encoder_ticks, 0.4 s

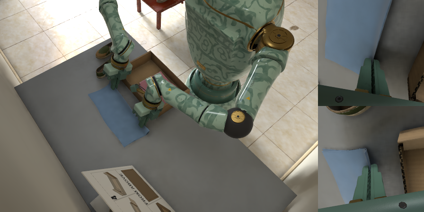R joints 96 35 -96 108 -146 91 -39, 553 -130 25, 33 1 -94, -94 1 -33, 2. L joints 95 28 -94 103 89 -95 18, 558 92 24, 34 0 -94, -94 -1 -34, 2. Torso joints 211. Base. Camera 801 499 926, -33 -41 -85, -80 60 2
3145,2447,951,3277,392,3082,1606,2,3125,2367,974,3225,3060,967,2257,2,211,0,0,2048

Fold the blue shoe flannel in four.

3145,2449,950,3282,386,3082,1611,25,3127,2364,972,3225,3063,961,2260,20,211,0,0,2048
